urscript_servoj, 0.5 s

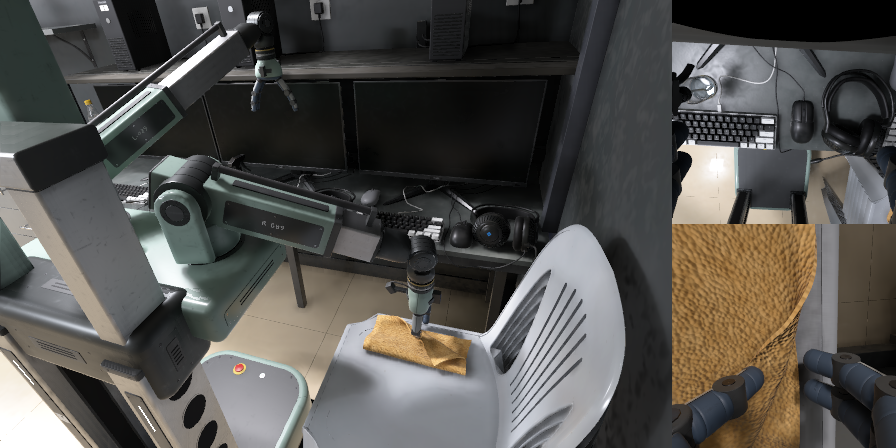R joints 74 69 66 5 -67 -75, 199 -606 693, 9 0 -100, 100 -1 9, 27, tips 0 -23 145, 12 22 147, -12 21 146. L joints -20 111 248 0 -111 110, 634 -44 1112, 0 0 -100, 0 -100 0, 126, tips 0 75 145, 12 -74 147, -12 -74 147. Torso joints 603. Camera -469 -697 1433, 77 34 -54, 34 -93 -9
servoj([1.2838, 1.2012, 0.066, 0.0901, -1.1770, -1.3033]) # right
rq_move(200) # right
set_thumb([0.000, -0.023, 0.145]) # right
set_index([0.012, 0.022, 0.147]) # right
set_middle([-0.012, 0.021, 0.146]) # right
servoj([-0.3499, 1.9435, 0.248, 0.0000, -1.9430, 1.9212]) # left
rq_move(0) # left
set_thumb([0.000, 0.075, 0.145]) # left
set_index([0.012, -0.074, 0.147]) # left
set_middle([-0.012, -0.074, 0.147]) # left
set_torso([0.603])

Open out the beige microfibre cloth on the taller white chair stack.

servoj([1.2313, 1.2692, 0.066, 0.0863, -1.2415, -1.2525]) # right
rq_move(189) # right
set_thumb([0.000, -0.026, 0.145]) # right
set_index([0.012, 0.025, 0.147]) # right
set_middle([-0.012, 0.024, 0.146]) # right
